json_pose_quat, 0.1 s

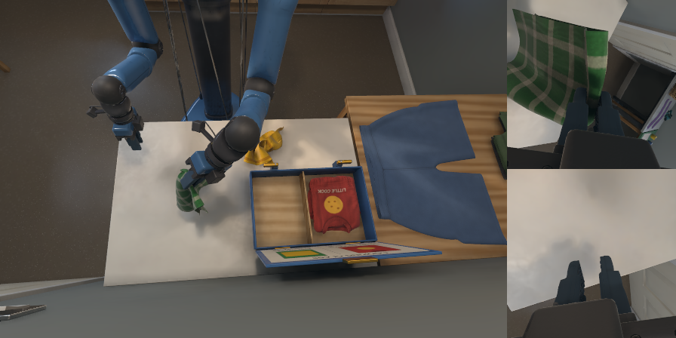R 381 -246 132, 25 0 -97, 97 1 25, 20. L 566 -46 285, 25 -62 -75, 29 -69 67, 13. Base. Camera 751 64 947, -31 9 -95, 6 100 7
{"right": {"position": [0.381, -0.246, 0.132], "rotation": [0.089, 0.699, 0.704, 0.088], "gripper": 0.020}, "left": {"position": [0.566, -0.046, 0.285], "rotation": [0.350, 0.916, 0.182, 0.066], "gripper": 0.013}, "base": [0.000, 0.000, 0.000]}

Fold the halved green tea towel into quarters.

{"right": {"position": [0.381, -0.246, 0.145]}, "left": {"position": [0.566, -0.046, 0.298], "gripper": 0.008}}
